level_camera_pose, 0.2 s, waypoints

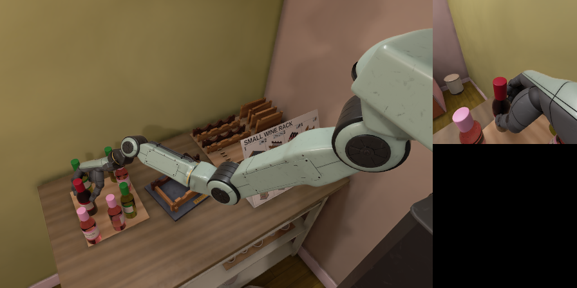R -408 850 596, -28 83 -48, -89 -3 46, 37, tips 19 29 148, 31 86 150, 8 84 150, -13 52 68. Base. Camera 1012, 4 70 72, 100 -6 0
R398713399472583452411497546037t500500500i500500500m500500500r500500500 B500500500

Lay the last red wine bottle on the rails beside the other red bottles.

R402706401475588459408491538023t505532490i498482496m499485495
